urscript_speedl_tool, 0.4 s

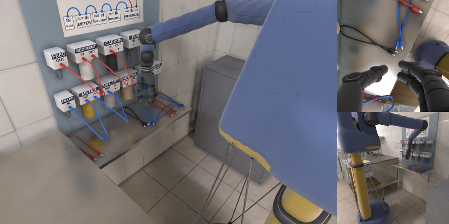R -106 707 1112, -4 99 -15, 89 -3 -45, 23, tips 0 -23 176, 15 22 178, -15 22 178. Base. Camera 1644, 3 57 82, 100 -4 0

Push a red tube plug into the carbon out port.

speedl(in_tool([0.043, -0.044, 0.143, -0.06, 0.24, -1.48]), a=5)
rq_move(216)
set_thumb([0.000, 0.000, 0.000])
set_index([0.000, 0.000, 0.000])
set_middle([0.000, 0.000, 0.000])
set_base([0.000, 0.000, 0.000])
